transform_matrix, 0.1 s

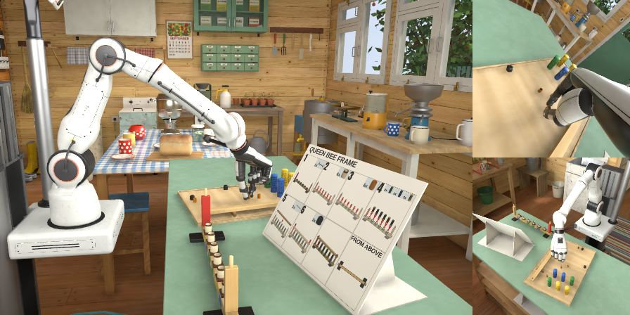R 640 76 41, 0 0 -100, 76 64 0, 0, tips 21 52 177, 23 80 178, 9 62 97, -14 57 86, -30 57 78. Base. Camera 386 -1229 486, 15 96 -23, 99 -15 1
matrix: -0.645 0.764 -0.001 0.640 0.764 0.645 0.002 0.076 0.002 0.000 -1.000 0.041; gripper: 0.000; thumb: 0.021 0.052 0.177; index: 0.023 0.080 0.178; middle: 0.009 0.062 0.097; ring: -0.014 0.057 0.086; little: -0.030 0.057 0.078
base: 0.000 0.000 0.000

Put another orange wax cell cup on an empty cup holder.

matrix: -0.631 0.776 -0.002 0.633 0.776 0.631 0.003 0.053 0.003 0.000 -1.000 0.063; thumb: 0.022 0.057 0.175; index: 0.023 0.075 0.177; middle: 0.009 0.063 0.094; ring: -0.015 0.059 0.084; little: -0.030 0.057 0.076
